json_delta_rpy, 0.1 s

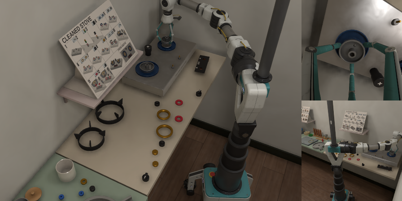R 420 -761 123, -1 1 -100, 51 86 0, 75, tips 0 -43 199, 38 23 199, -38 23 199. Base. Camera 458 1172 1434, 3 -71 -70, -100 -4 0

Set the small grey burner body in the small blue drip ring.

{"arm": {"position": {"x": 0.1, "y": 0.0, "z": -5.1}, "grip": 0.34}}
